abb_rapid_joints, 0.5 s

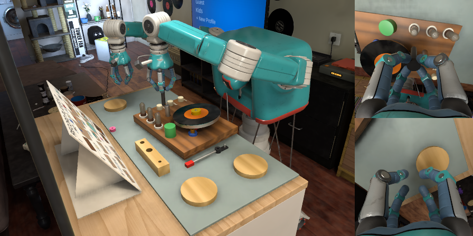R joints 103 42 -67 66 -82 103 -61, 572 -165 138, 0 0 -100, 32 -95 -1, 30, tips 0 -21 123, 21 0 123, 0 22 123, -22 0 123. L joints 112 43 -70 81 -71 103 40, 494 106 188, 1 0 -100, 91 -42 1, 17, tips 0 15 122, 15 0 122, 0 -16 123, -16 0 123. Torso joints 273. Base. Camera 789 979 584, -32 -81 -49, -92 40 -6
T_ROB_R: MoveAbsJ [103.2,42.0,-67.0,66.4,-82.2,103.5,-60.5], vmax, fine, tool0;
T_ROB_R: g_MoveTo 29.8;
T_ROB_R: Set_thumb [0.0,-21.4,123.4];
T_ROB_R: Set_index [21.3,0.0,123.4];
T_ROB_R: Set_middle [0.0,21.8,122.9];
T_ROB_R: Set_ring [-21.7,0.0,123.5];
T_ROB_L: MoveAbsJ [112.3,43.4,-69.6,81.0,-71.3,103.1,40.1], vmax, fine, tool0;
T_ROB_L: g_MoveTo 17.4;
T_ROB_L: Set_thumb [0.0,15.0,122.3];
T_ROB_L: Set_index [15.2,0.0,122.4];
T_ROB_L: Set_middle [0.0,-15.8,122.6];
T_ROB_L: Set_ring [-15.7,0.0,122.5];
Set_torso [272.6];
Set_base [0.0,0.0,0.0];

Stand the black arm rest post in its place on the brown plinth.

T_ROB_R: MoveAbsJ [103.2,42.0,-67.1,66.2,-82.2,103.4,-60.6], vmax, fine, tool0;
T_ROB_R: g_MoveTo 30.0;
T_ROB_R: Set_thumb [0.0,-21.5,123.4];
T_ROB_R: Set_index [21.7,0.0,123.6];
T_ROB_R: Set_middle [0.0,21.2,123.6];
T_ROB_R: Set_ring [-22.1,0.0,123.6];
T_ROB_L: MoveAbsJ [114.3,39.5,-69.2,99.1,-66.8,96.2,61.7], vmax, fine, tool0;
T_ROB_L: g_MoveTo 3.0;
T_ROB_L: Set_thumb [0.0,0.3,113.9];
T_ROB_L: Set_index [-5.7,0.0,109.6];
T_ROB_L: Set_middle [0.0,6.3,109.4];
T_ROB_L: Set_ring [6.0,0.0,109.6];
Set_base [-0.1,0.0,0.0];
